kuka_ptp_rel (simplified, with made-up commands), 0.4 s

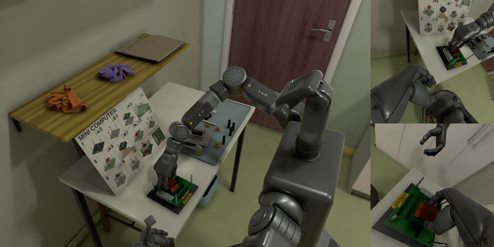R joints 105 19 -123 89 -49 29 136, 468 28 56, 0 0 -100, 5 100 0, 42, tips 15 17 124, 24 75 125, 6 75 125, -10 43 56, -22 41 51. L joints 36 88 -50 118 118 -47 22, 333 255 95, -42 -66 -62, -90 23 37, 20, tips 15 -29 124, 21 -64 125, 4 -64 125, -12 -65 122, -27 -67 109. Torso joints 249. Base. Camera 43 653 990, 37 -67 -64, -87 -49 0

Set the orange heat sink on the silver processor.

R: PTP_REL {A1 -0.26, A2 0.05, A3 0.24, A4 -0.29, A5 0.07, A6 0.39, A7 -0.49}
R: GRIP(50.6)
R: SET_thumb({thumb_x -0.1, thumb_y -12.9, thumb_z 1.1})
R: SET_index({index_x 0.2, index_y 9.2, index_z 0.6})
R: SET_middle({middle_x 0.1, middle_y 9.3, middle_z 1.2})
L: GRIP(19.5)
